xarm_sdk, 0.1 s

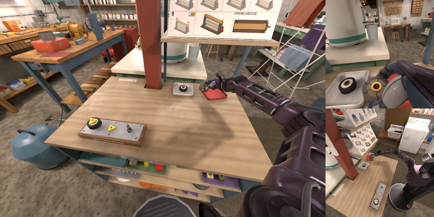R 609 -423 891, 50 52 -69, 72 -70 -1, 52, tips 13 7 104, 20 71 105, 5 71 105, -9 36 47, -18 35 43. Base. Head -15 44. Camera 130 -25 1266, 69 -19 -70, -27 -96 0
arm.set_servo_cartesian([609.1, -422.6, 891.3, -179.4, -46.2, 45.4])
arm.set_gripper_position(547)
arm.move_thumb(13.1, 6.7, 104.3)
arm.move_index(20.0, 71.0, 105.2)
arm.move_middle(5.2, 71.3, 104.9)
arm.move_ring(-8.6, 35.6, 46.7)
arm.move_little(-18.1, 34.6, 42.8)
base.move(0.0, 0.0, 0.0)
head.move(-15.4, 44.4)

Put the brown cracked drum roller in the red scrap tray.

arm.set_servo_cartesian([627.2, -474.0, 883.4, -180.3, -46.0, 38.5])
arm.set_gripper_position(391)
arm.move_thumb(14.2, 22.5, 102.7)
arm.move_index(19.8, 63.7, 105.6)
arm.move_middle(5.2, 62.8, 104.4)
arm.move_ring(-8.9, 35.0, 47.1)
arm.move_little(-17.6, 33.9, 43.5)
base.move(-0.2, 0.0, 0.0)
head.move(-15.3, 44.4)
